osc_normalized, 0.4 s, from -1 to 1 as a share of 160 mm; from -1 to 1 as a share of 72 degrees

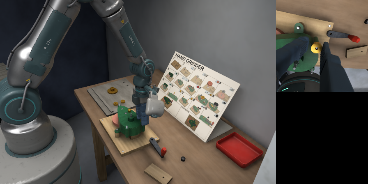R 420 -213 111, -6 -12 -99, -47 -87 13, 31. Base. Camera -213 -674 759, 66 52 -54, 62 -78 1

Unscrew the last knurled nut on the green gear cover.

[0.007, -0.001, 0.003, -0.005, 0.000, 0.028, 0.15, 0.000, 0.000, 0.000]
